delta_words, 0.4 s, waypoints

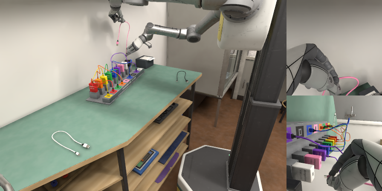R -140 388 1380, -83 56 1, -6 -8 -99, 0, tips 17 40 133, 18 56 135, 7 47 77, -11 44 69. L -155 159 1364, 38 82 43, 74 0 -67, 0, tips 19 -47 124, 20 -57 125, 7 -48 68, -11 -46 60. Base. Camera 1373, -2 48 88, 100 4 0

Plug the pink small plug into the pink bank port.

R left 4 down 2 near 6 cw 2 tipright 2 open 1t505536481i507467479m500500496r500500496 L left 8 down 4 near 4t505466477i507530475m500500500r500501500 B500500500
